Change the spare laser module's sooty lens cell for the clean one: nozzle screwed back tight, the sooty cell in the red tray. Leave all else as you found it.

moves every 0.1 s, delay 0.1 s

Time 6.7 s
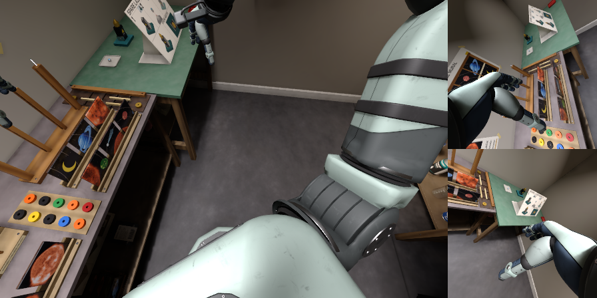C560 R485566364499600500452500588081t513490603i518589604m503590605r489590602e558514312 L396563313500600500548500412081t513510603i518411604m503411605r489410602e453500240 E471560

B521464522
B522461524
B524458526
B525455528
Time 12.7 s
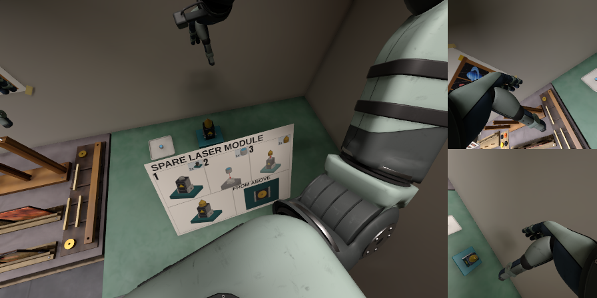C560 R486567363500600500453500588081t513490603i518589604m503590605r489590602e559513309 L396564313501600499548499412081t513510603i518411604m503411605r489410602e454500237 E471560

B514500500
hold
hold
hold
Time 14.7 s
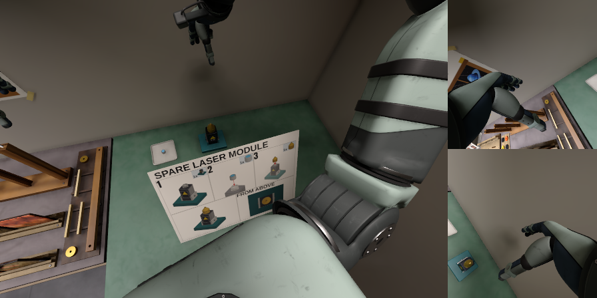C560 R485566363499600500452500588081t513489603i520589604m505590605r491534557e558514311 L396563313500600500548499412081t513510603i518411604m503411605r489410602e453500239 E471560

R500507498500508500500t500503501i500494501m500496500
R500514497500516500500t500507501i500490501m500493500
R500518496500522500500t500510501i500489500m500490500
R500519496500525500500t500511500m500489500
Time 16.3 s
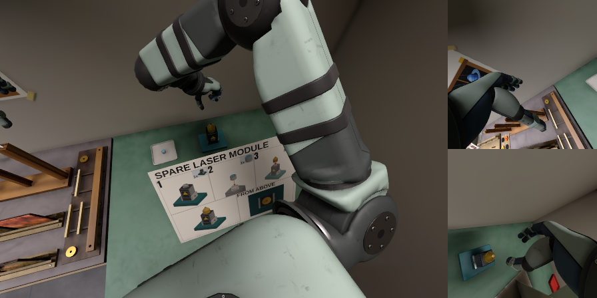C560 R486612359500600500577500563045t512511604i520569605m505569605r491534556e506524310 L396563313500600500548499412081t513510603i518411604m503411605r489410602e454500239 E471560

R501536495501526500500
R501532495500525500500e477535506
R501525496500521500500e481528502
R501517497500516500500
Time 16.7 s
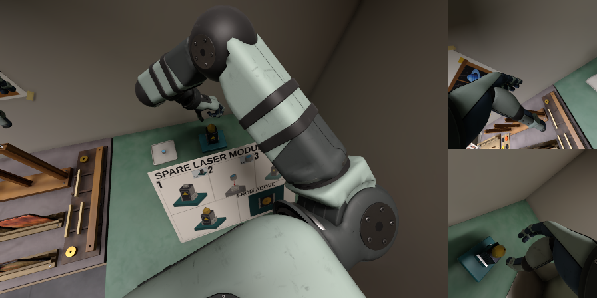C560 R486626357501600500595499532046t512511604i520569605m505569605r491534556e497538313 L396563313500600500548499412081t513510603i518411604m503411605r489410602e454500239 E471560

R501508498500509500500
R501502499
hold
hold
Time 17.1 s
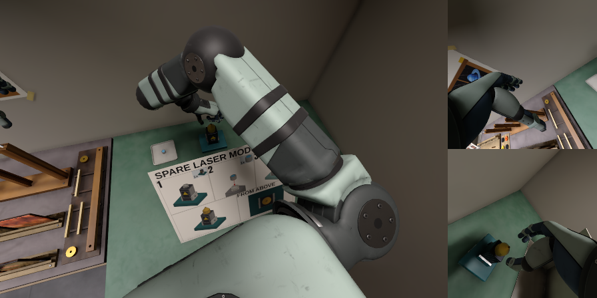C560 R486628357501600500597499524046t512511604i520569605m505569605r491534556e495541313 L396563313500600500548500412081t513510603i518411604m503411605r489410602e454500239 E471560

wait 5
R502499499
hold
R502499499
hold
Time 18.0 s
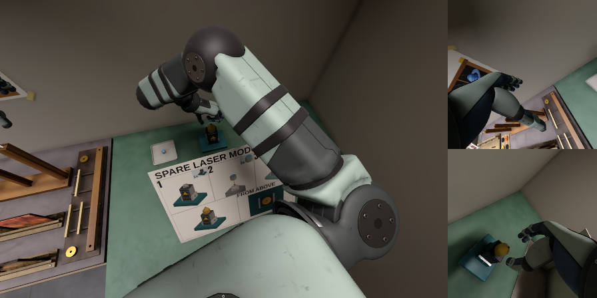C560 R486628357501600500597499524046t512511604i520569605m505569605r491534556e496541314 L396563313500600500548499412081t513510603i518411604m503411605r489410602e454500239 E471560

hold
R502510501t500502501i500498500m500499501
R503520502t500505501i500495500m500496501
R502524502m500495500
R501523500t501507499m500497499
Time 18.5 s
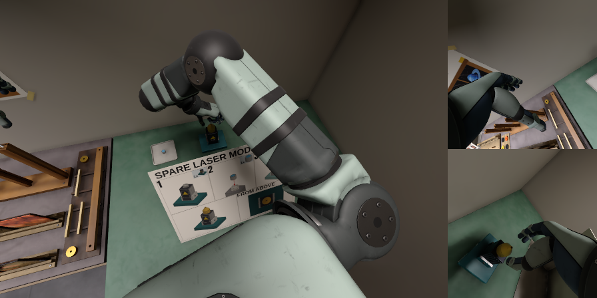C560 R486634358501600500597499524041t512513605i520566605m505567606r491534556e495546315 L396563313500600500548500412081t513510603i518411604m503411605r489410602e454500239 E471560

R501519499t502526493i499488498m500488496r500500498
R501513499t500499500i500499500m500499500r501500500
R502507499
Rt501491501i501505500m500505502r500500501
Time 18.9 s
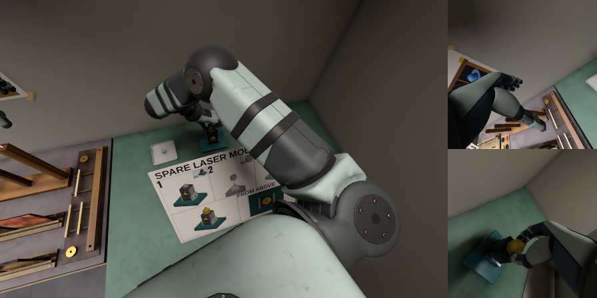C560 R486641358501600500597499524028t512520604i519561605m505560604r492534555e495550317 L396564313500600500548499412081t513510603i518411604m503411605r489410602e454500239 E471560

Rt500495500i500502500
R501499499t500499500i500501500
hold
hold
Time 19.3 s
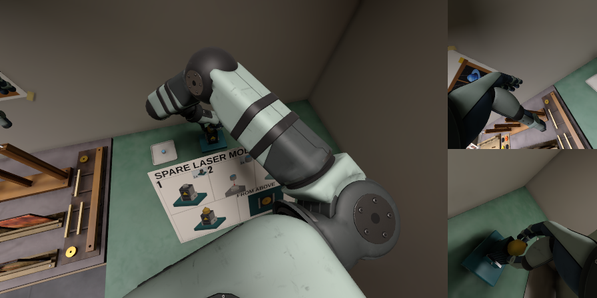C560 R486641358501600500597499524037t513514604i520564605m505564605r492534556e494550316 L396563313500600500548499412081t513510603i518411604m503411605r489410602e454500239 E471560

hold
hold
Rt500502500i500499500m500498500
Rt500506500i500495500m500495500
Rm500495500
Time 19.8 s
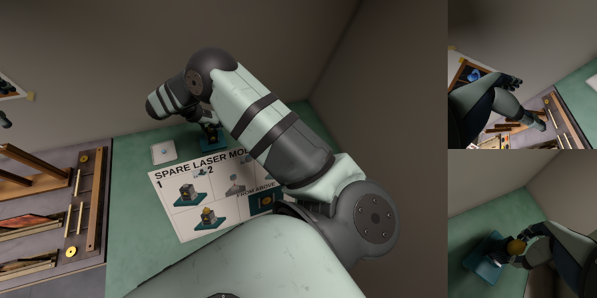C560 R486641358501600500597499524033t513517605i520562605m505562605r492534556e494550316 L396563313500600500548499412081t513510603i518411604m503411605r489410602e454500239 E471560

Rt500505500i500495500m500495500
Rt500501500i501500500m500499500
Rt500505499i500499500m500498499r500500499
Rt501511497i499496499m500496498r500500497
Rt501508498i499497499m500497499
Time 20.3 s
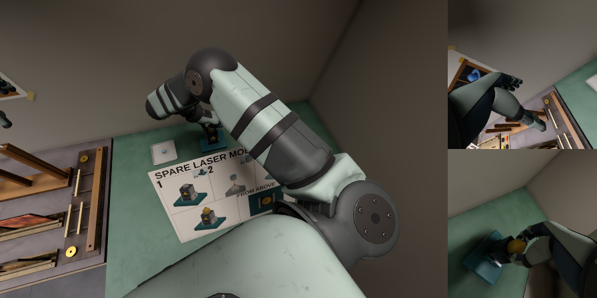C560 R486641358501600500597499524026t513520604i520559605m505558605r492534555e494550316 L396563313500600500548499412081t513510603i518411604m503411605r489410602e454500239 E471560

R502499499500496500500t501508498i500497499
R502499500500477501500t501510498i500496499m500497499r500500498
R502499501500455501500t501512497i500495499m500496498r500500498
R502499500500444501500t500513497m500495498r500500498
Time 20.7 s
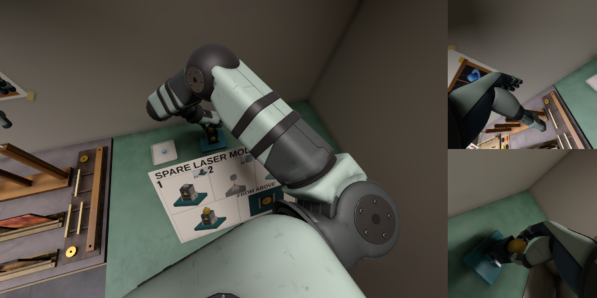C560 R487641358500600500589500546024t513521604i520558605m505557605r492534552e498543316 L396564313500600500548499412081t513510603i518411604m503411605r489410602e454500239 E471560

R501499499500443501500t501515496i499494499r500500498
R501499499499442501500t501517495i499493498m500494498r500500498
R501499499499443501500i499492498r500501498
R500499499500447501500t500518495i499489498m500491498r500501498
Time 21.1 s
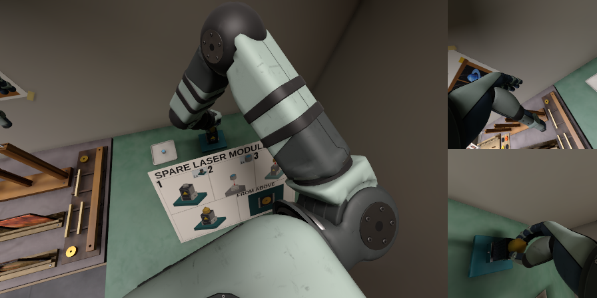C560 R486641358500600500523500597023t514523604i520559605m505557604r492534550e507532317 L396563313500600500548499412081t513510603i518411604m503411605r489410602e454500239 E471560

R500499498500452501500
R500499498500454501500t500514496i499491498m500492498r500501499
R499500497499454501500t501515496i499490498m500491497r500501499
R499499497499453501500t501517495i498489497m500490496
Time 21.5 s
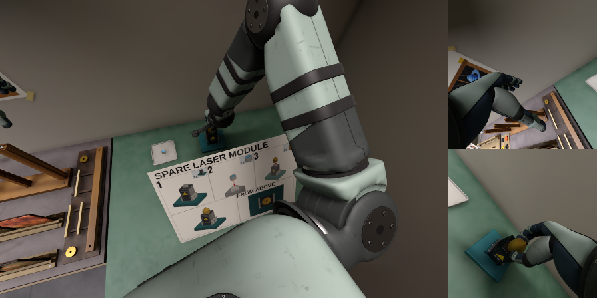C560 R486641358500600501454499589023t513523604i520559605m505558605r492535548e525529324 L396563313500600500548499412081t513510603i518411604m503411605r489410602e453500239 E471560

R499499497499449501500r500501499
R498499497499443501500
R498499497499441501500
R499499496499441501500
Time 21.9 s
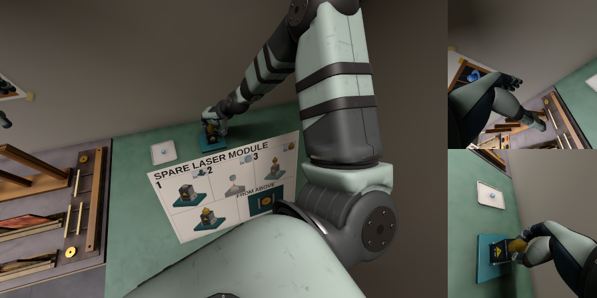C560 R486641359500600500405500531023t511522604i519558605m505557605r492536547e535534329 L396563313500600500548499412081t513510603i518411604m503411605r489410602e453500239 E471560

R499499496500442501500
R499499496500441501500t504518494i500491498
R499499496499441500500
R500499496499445500500i499493498m499492497
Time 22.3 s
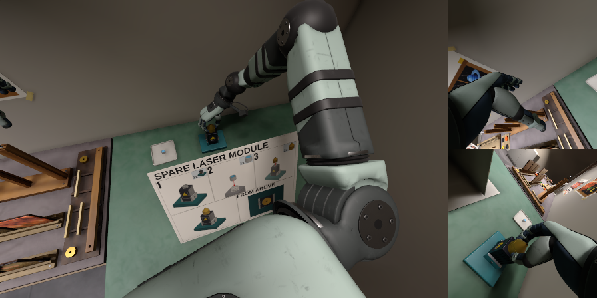C560 R486641358499600500415499448023t511521604i520557605m505556605r492536547e530547333 L396563313500600499548499412081t513510603i518411604m503411605r489410602e454500238 E471560

R500499496500466500500t504517495m499493498
R501499496500487499500i499494498
Rt503518495i499492498
Rt502519494m500493497
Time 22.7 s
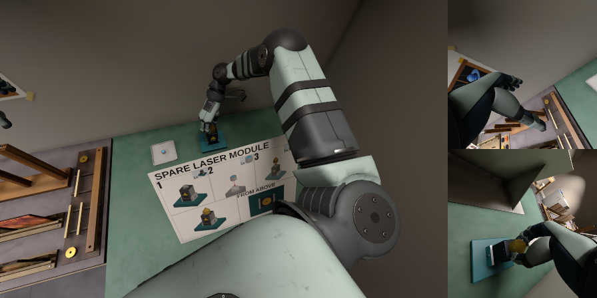C560 R486641358500600500443500418023t512521604i519557605m504556605r492536547e527552334 L396563313500600499548499412081t513510603i518411604m503411605r489410602e454500238 E471560

Rt502515496i500494499m500494498
R500499497500505499500t501505499i500498499m500498499
R500499497500513499500t501500500i500501500m500501500
R500499496500531499500t501499500
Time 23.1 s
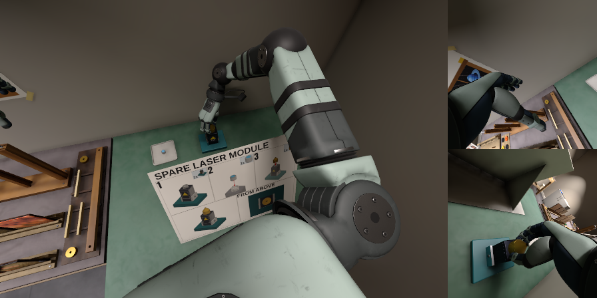C560 R486641358500600500440500420024t512520604i520557605m504556605r492536547e528551334 L396563313500600499548499412081t513510603i518411604m503411605r489410602e454500238 E471560

R500499497500548499500t501500500i500502500m500501500
R500499498500556499500t501500500m500501500
R500499499500557499500t501499500i500504500m500503500
R500499499500557499500t501496499i500505500m500506500r500499502e514476491
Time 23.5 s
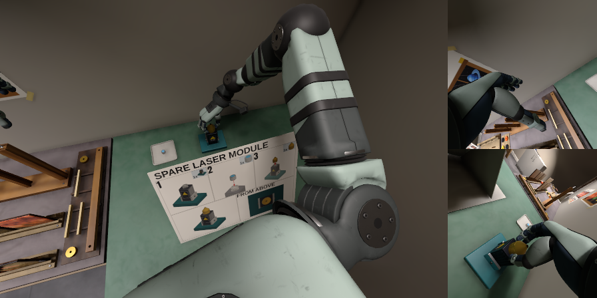C560 R486641358500600499403500477028t512518605i520559605m504558605r492536547e534538331 L396563313500600500548500412081t513510603i518411604m503411605r489410602e453500239 E471560

R500499499500557499500t501497500m501506500r500499504
R501500499501555499500t500498500i500502500m501503500r500499505
R501500499501553499500r500499505
R500499500501550499500r500499504
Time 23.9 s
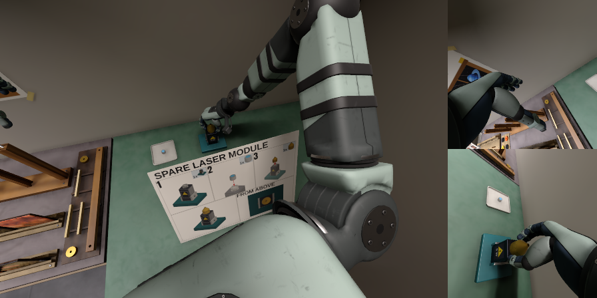C560 R486642358500600499418500557036t513515604i520564605m505564605r492535551e532530327 L396563313500600500548499412081t513510603i518411604m503411605r489410602e453500239 E471560

R499499500501547499500r500499503
R499499500501545499500
R500499499501546499500r500500501
R500499500501548499500r500500501
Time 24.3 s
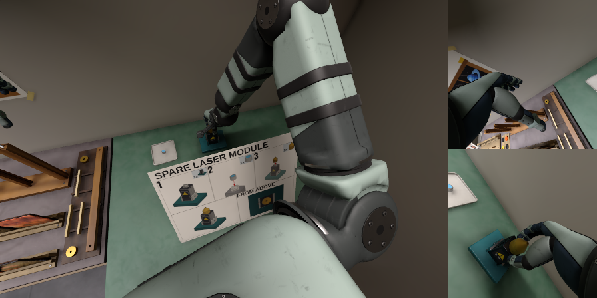C560 R486641358499600499474500596036t513515604i520564605m505564605r492534555e514529320 L396564313500600500548499412081t513510603i518411604m503411605r489410602e454500239 E471560

R500500500501551499500
R500500500501555499500
R500500500500557499500
R499500499500557499500
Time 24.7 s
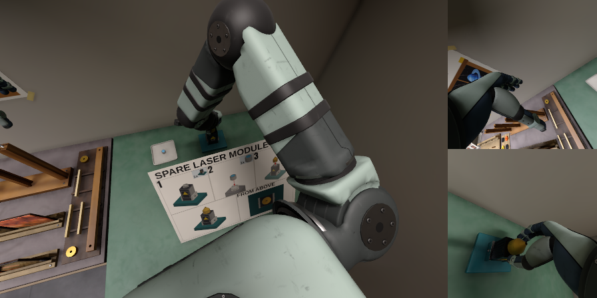C560 R487641359499600501549500587036t513515604i520564605m505564605r492534555e501537316 L396564313500600500548500412081t513510603i518411604m503411605r489410602e454500239 E471560

R499500499500556499500
R500500499500553499500
R501500498500533499500
R500500498500512500500
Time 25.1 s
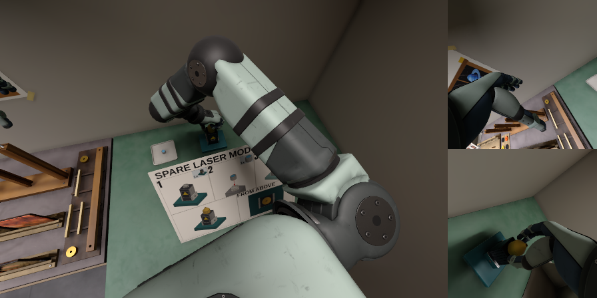C560 R486641358500600500596500527036t513515604i520564605m505564605r492534555e494550316 L396564313500600500548499412081t513510603i518411604m503411605r489410602e454500239 E471560

hold
hold
Rt500502500i500499500m500498500
Rt500505500i500496500m500495500
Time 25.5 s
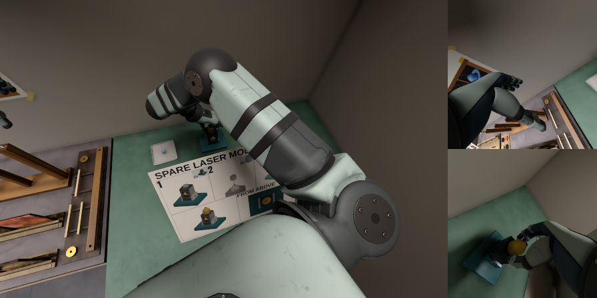C560 R486641358500600501597500523036t513515604i520564605m505563605r492534555e494550316 L396563313500600500548500412081t513510603i518411604m503411605r489410602e454500239 E471560

Rt500505500
Rt500505500i500496500m500495500
Rt500504500i500496500
Rt500505499i500499500m500498499
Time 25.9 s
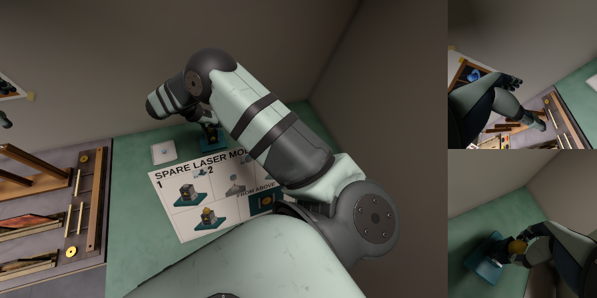C560 R486641358500600500597500523027t513519605i520559605m505558605r492534555e494550316 L396564313500600500548499412081t513510603i518411604m503411605r489410602e454500239 E471560

Rt501512497i500496499m500495498r500500498
Rt502519494i499493498m500492497
R502499499500496500500r500500497
R502499499500476500500t502519494i499491498m500490497
R502499500500455500500r500500498
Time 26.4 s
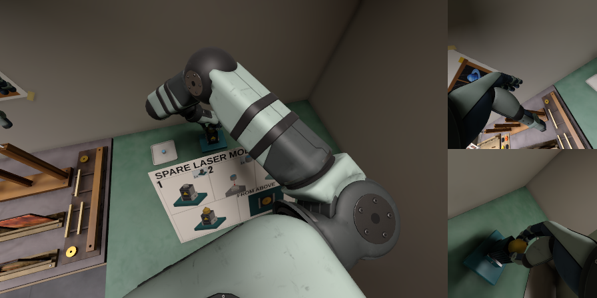C560 R486641358501600500595499530023t513522604i520558605m505557605r492534553e495547316 L396564313500600500548499412081t513510603i518411604m503411605r489410602e454500239 E471560

R502499500500444501500r500500498
R502499500499442501500t501519494r500500498
R501500500499442501500
R500500499499444501500r500500498
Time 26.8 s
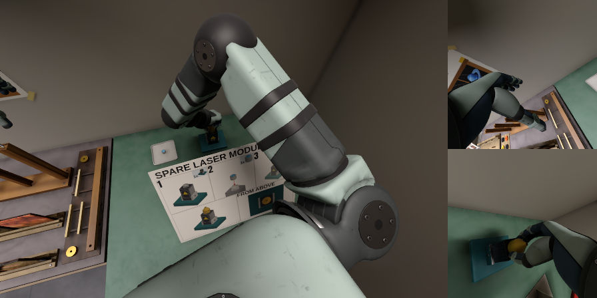C560 R486641359501600500543500590023t514522604i520558605m505556605r492534551e503534316 L396563313500600500548500412081t513510603i518411604m503411605r489410602e454500240 E471560

R500500499500448502500
R500500499500452502500
R500499498499453501500r500501498
R499500498499454501500
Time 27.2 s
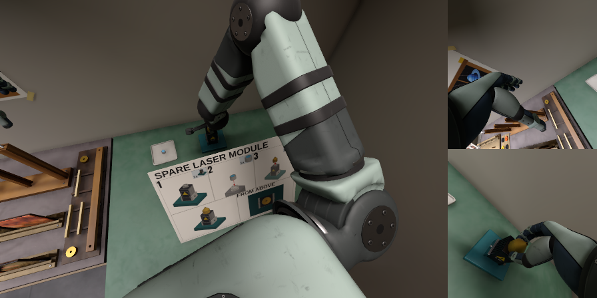C560 R486641359500600500477499597023t514522604i520558605m505557605r492534549e514529320 L396564313500600500548499412081t513510603i518411604m503411605r489410602e453500239 E471560

R499500498499452501500
R499499498500449501500
R498499498500444501500t500518495r500501499
R498499498500441501500
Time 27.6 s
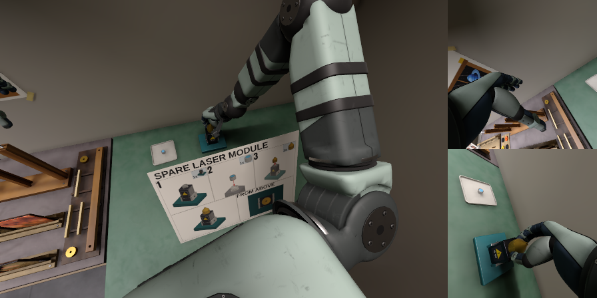C560 R486641359500600500414500551023t513522604i520558605m505557605r492535547e534532328 L396563313500600500548499412081t513510603i518411604m503411605r489410602e453500239 E471560

R499499498500442501500
R499499498500442501500
R499499498500442501500t501516495i499493498m500493497
R500499498499442500500t501514496i499494499m500494498
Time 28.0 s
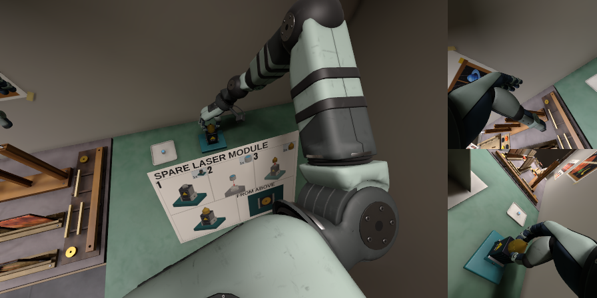C560 R486641359500600500403500477023t512522604i520557605m505556605r492536546e533540332 L396564313500600500548500412081t513510603i518411604m503411605r489410602e453500239 E471560

R500499498499446500500t501513497
R501499498500466500500t501515496m499493498
Rt501517495i499492498m499492497
Rt500515496
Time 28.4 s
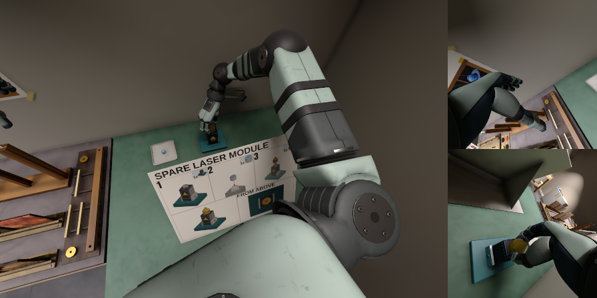C560 R486641359500600500443500418023t513522604i520558605m505557605r492536546e527553334 L396564313500600499548499412081t513510603i518411604m503411605r489410602e454500239 E471560

Rt500514496i500493498m500493497
Rt500511497i500495498m500495498
R501500498500505500500t500504500i500498500m500498500
R501499498500513500500t501500500i499500500m500500501
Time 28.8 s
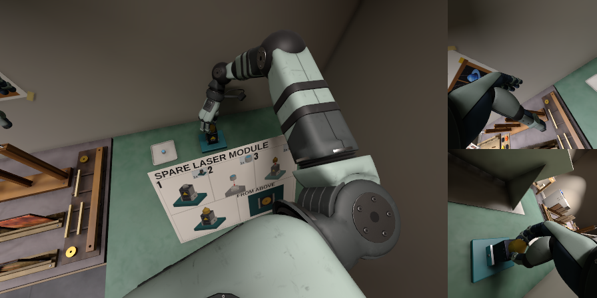C560 R486641359500600500442500418023t512521604i520558605m505557605r492536546e527553335 L396564313500600500548499412081t513510603i518411604m503411605r489410602e454500239 E471560

R500499498500530499500t501500500i500501500m500501500
R500500498500547499500t501500500i500501500e518471494
R500499498500555500500t501500499i500502500m500501499
R501498498500556500500t501498500i500503500m500503500
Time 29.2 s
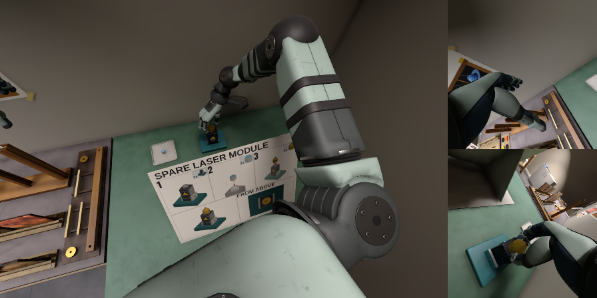C560 R486641359500600499409500458027t512519605i520559605m505558605r492536546e534542332 L396563313500600499548499412081t513510603i518411604m503411605r489410602e454500239 E471560

R500499498501556499500t501495499i500505500m500505500r500499503
R499499498501556499500t500496500i500503500r500498505
R499499499501555499500r500498507
R500499499501553499500m501501500
